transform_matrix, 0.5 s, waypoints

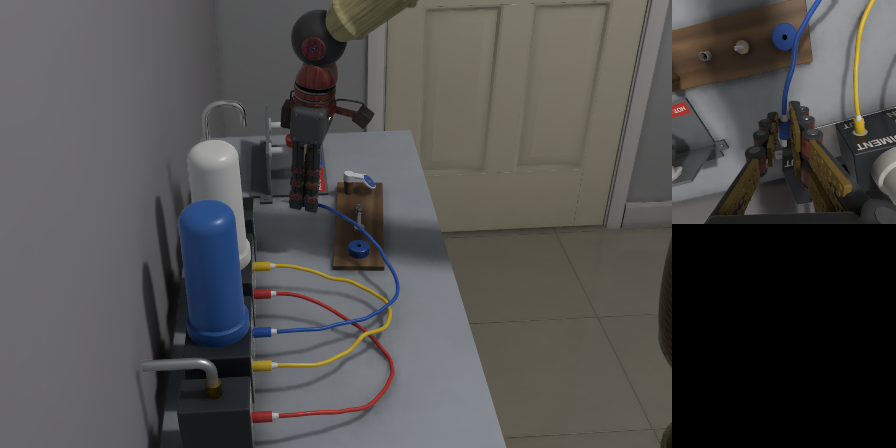R 633 -472 961, 8 -7 -99, 62 79 -1, 13. Camera 1125 622 1717, -37 -74 -56, -89 45 -1
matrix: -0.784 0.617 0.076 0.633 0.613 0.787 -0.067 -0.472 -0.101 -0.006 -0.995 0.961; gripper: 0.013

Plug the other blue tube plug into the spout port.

matrix: -0.909 0.407 0.097 0.657 0.404 0.914 -0.043 -0.478 -0.106 0.000 -0.994 0.930; gripper: 0.000
